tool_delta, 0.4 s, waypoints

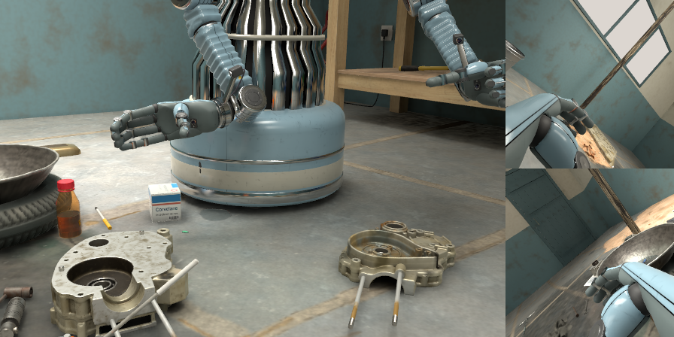R -192 181 939, -12 23 -97, -99 1 13, 108, tips 16 23 126, 25 155 127, 7 155 127, -11 156 122, -28 156 103. L 353 74 863, -92 10 -38, -37 15 92, 108, tips 16 -23 126, 25 -155 127, 7 -155 127, -11 -156 122, -28 -156 103. Camera 418, 0 26 97, 100 -1 0

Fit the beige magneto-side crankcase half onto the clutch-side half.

R501499502500500500500 L501499500500500500500
